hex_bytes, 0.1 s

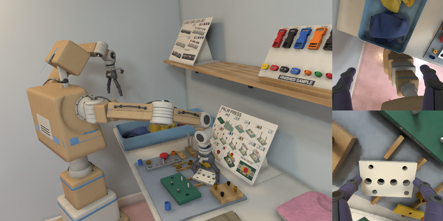R 122 701 1103, 0 99 16, -82 -9 56, 101, tips 0 -59 147, 0 58 147. L -367 365 1617, 0 100 0, 67 0 -74, 126, tips 0 75 146, 0 -74 147. Base. Camera 1497, -3 30 95, 99 10 0

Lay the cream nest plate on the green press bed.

7F98047D180880F753518800800800800800800800800800800800800000800800800800800800800800800
